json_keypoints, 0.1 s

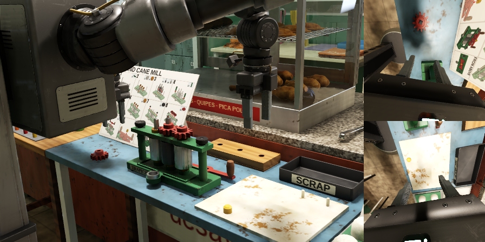R 413 -353 241, 0 0 -100, 100 3 0, 71. L 392 181 147, 0 0 -100, 96 -29 0, 48. Base. Camera -442 -908 557, 69 65 -30, 67 -74 -5
{"right": {"points": [413.0, -352.6, 360.7, 367.7, -354.4, 240.6, 458.9, -351.7, 240.8]}, "left": {"points": [391.6, 181.4, 267.1, 424.2, 171.2, 147.1, 358.9, 191.3, 147.0]}, "base": [0.0, 0.0, 0.000]}

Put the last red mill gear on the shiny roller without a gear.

{"right": {"points": [412.7, -352.5, 360.8, 367.4, -354.3, 240.7, 458.6, -351.6, 241.0]}, "left": {"points": [388.2, 223.0, 230.9, 421.0, 212.8, 111.0, 355.7, 232.8, 110.9]}, "base": [0.2, 0.0, 0.000]}
